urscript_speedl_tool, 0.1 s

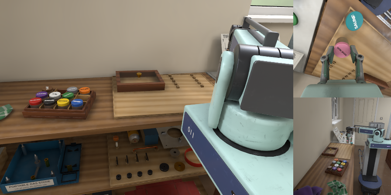R 401 382 870, 0 100 0, -70 0 -71, 45. Base. Camera 487, 2 49 87, 100 -4 0

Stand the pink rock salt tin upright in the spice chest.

speedl(in_tool([-0.104, 0.143, -0.073, 0.00, 0.00, 0.00]), a=5)
rq_move(162)
set_base([0.000, 0.000, 0.00])
